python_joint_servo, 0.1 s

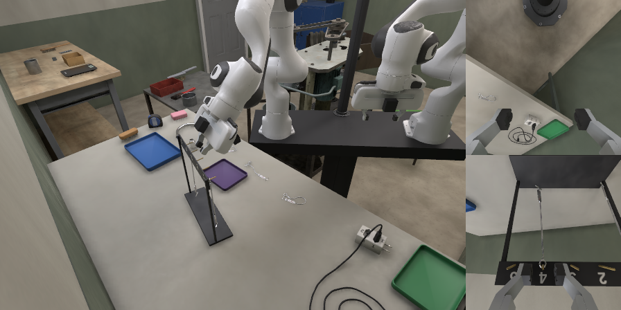R joints -8 5 -12 127 -58 26 84, 635 -580 238, 36 -54 -76, 82 57 -1, 28. L joints 43 -2 3 127 0 55 46, 420 -15 235, 0 0 -100, 0 100 0, 80. Camera 1285 -354 696, -79 -16 -59, -15 99 -6
right.servo_j([-0.138, 0.079, -0.212, 2.213, -1.011, 0.448, 1.464])
right.gripper.move(0.028)
left.servo_j([0.748, -0.042, 0.058, 2.218, 0.003, 0.966, 0.804])
left.gripper.move(0.080)

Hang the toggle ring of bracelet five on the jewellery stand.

right.servo_j([-0.115, 0.038, -0.178, 2.251, -0.897, 0.522, 1.326])
right.gripper.move(0.023)
